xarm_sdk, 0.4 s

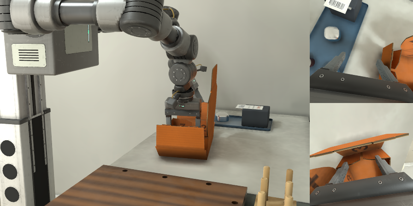R 518 -67 82, 1 11 -99, -100 1 -1, 80. L 533 320 102, 49 0 -87, -1 -100 0, 92. Base. Camera 679 -1144 410, -23 95 -20, 97 23 0
right.set_servo_cartesian([517.8, -67.3, 81.9, -179.7, 6.2, -90.5])
right.set_gripper_position(619)
left.set_servo_cartesian([532.8, 319.8, 102.1, -179.8, -29.6, -0.6])
left.set_gripper_position(712)
base.move(0.0, 0.0, 0.0)

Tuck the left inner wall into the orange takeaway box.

right.set_servo_cartesian([517.4, -68.4, 74.7, -180.1, 5.8, -90.5])
right.set_gripper_position(621)
left.set_servo_cartesian([534.4, 303.6, 84.8, -179.8, -29.7, -0.7])
left.set_gripper_position(306)
